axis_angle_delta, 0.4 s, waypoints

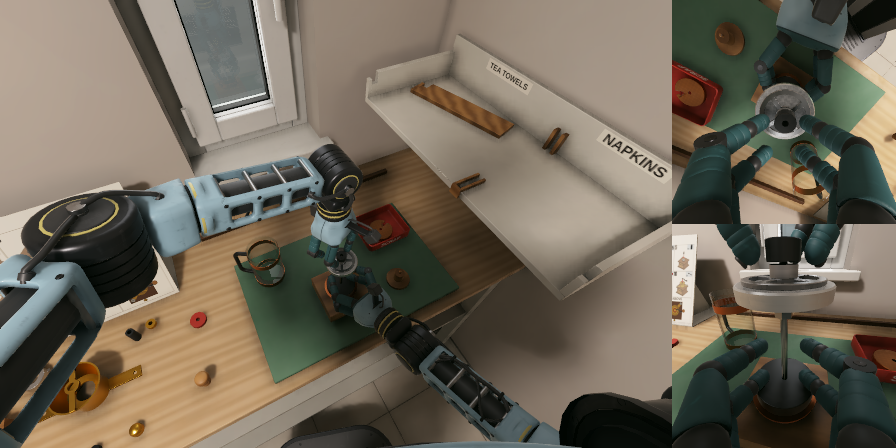R 452 -80 99, 85 49 -21, 50 -87 0, 31, tips 19 -23 131, 19 24 131, -19 24 131, -19 -24 131. L 471 -65 199, 1 1 -100, -74 68 0, 29, tips 18 23 131, 19 -22 132, -19 -20 131, -19 20 130. Base. Camera 122 -13 760, 59 -10 -80, -16 -99 0

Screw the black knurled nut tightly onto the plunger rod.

right position: -0.1 -0.1 -1.0; rotation: -0.35 0.94 -0.08 1.5; gripper: 3.1; thumb: 0.0 0.0 0.0; index: 0.0 0.0 0.0; middle: 0.0 -0.4 0.0; ring: 0.0 0.0 0.0
left position: -1.3 0.4 -0.1; rotation: 0.00 0.00 1.00 47.9; gripper: 2.7; thumb: 0.0 0.0 0.0; index: 0.0 0.0 0.0; middle: 0.0 -0.2 0.0; ring: 0.0 0.0 0.0
base: 0.0 0.0 0.0
